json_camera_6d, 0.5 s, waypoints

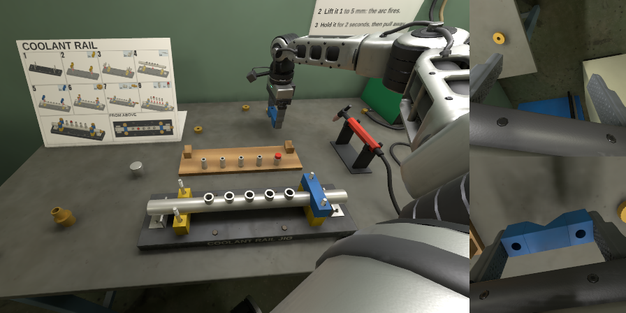R 134 -134 648, 0 72 70, -12 -69 71, 88. L -455 133 128, -9 69 72, -37 64 -67, 99. Base. Head -34 44. Camera 401, 0 -72 -69
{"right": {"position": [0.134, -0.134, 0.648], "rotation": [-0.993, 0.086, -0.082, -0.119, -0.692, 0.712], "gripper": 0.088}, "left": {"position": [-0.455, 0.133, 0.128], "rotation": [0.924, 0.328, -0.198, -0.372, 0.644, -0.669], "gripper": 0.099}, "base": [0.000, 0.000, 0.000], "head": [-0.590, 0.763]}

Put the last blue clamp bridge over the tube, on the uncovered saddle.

{"right": {"position": [0.031, -0.060, 0.505], "rotation": [-0.995, 0.067, -0.069, -0.096, -0.687, 0.721], "gripper": 0.078}, "left": {"position": [-0.455, 0.133, 0.128], "rotation": [0.924, 0.328, -0.198, -0.372, 0.644, -0.669], "gripper": 0.099}, "base": [0.000, 0.000, 0.000], "head": [-0.590, 0.763]}
